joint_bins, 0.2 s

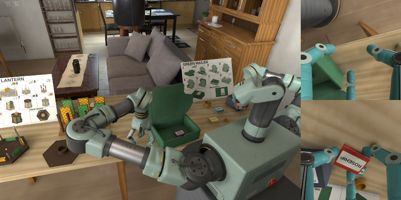R joints 122 78 -115 110 -120 114 104, 393 -452 914, 1 0 -100, 36 93 0, 49, tips 0 -32 146, 28 16 146, -29 16 146. L joints 113 55 -101 129 -109 107 129, 370 242 937, 0 0 -100, -1 100 0, 66, tips 0 41 146, 36 -20 147, -36 -20 146. Torso joints 262. Base. Camera -227 502 1605, 74 -37 -56, -44 -90 1

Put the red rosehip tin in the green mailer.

129 110 125 144 141 115 160 61 128 128 128 128 128 128 128 128 128 129 128 128 128 129 129 128 120 128 128 128 128 128 128 128 128 128 127 128 128 128
